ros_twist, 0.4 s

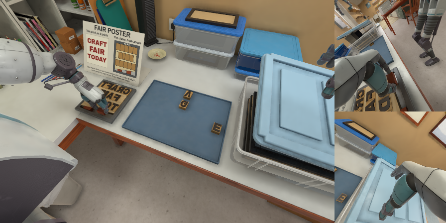R 651 -168 1199, 0 0 -100, 100 0 0, 119, tips 21 -14 152, 30 130 154, 6 130 155. L 413 563 850, 1 -4 -100, -14 99 -4, 23, tips 21 -27 153, 23 -86 155, 9 -55 80. Camera 166 37 1461, 52 30 -80, 50 -87 0

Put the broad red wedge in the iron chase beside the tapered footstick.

right_twist: {linear: {x: 0.000, y: 0.000, z: 0.000}, angular: {x: 0.00, y: 0.00, z: 0.00}}
right_gripper: {position: 0.119}
right_thumb: {thumb_x: 0.000, thumb_y: 0.000, thumb_z: 0.000}
right_index: {index_x: 0.000, index_y: 0.000, index_z: 0.000}
right_middle: {middle_x: 0.000, middle_y: 0.000, middle_z: 0.000}
left_twist: {linear: {x: 0.005, y: -0.004, z: -0.037}, angular: {x: 0.01, y: -0.02, z: 0.00}}
left_gripper: {position: 0.008}
left_thumb: {thumb_x: 0.000, thumb_y: 0.000, thumb_z: 0.000}
left_index: {index_x: 0.000, index_y: 0.000, index_z: 0.000}
left_middle: {middle_x: 0.000, middle_y: 0.000, middle_z: 0.000}
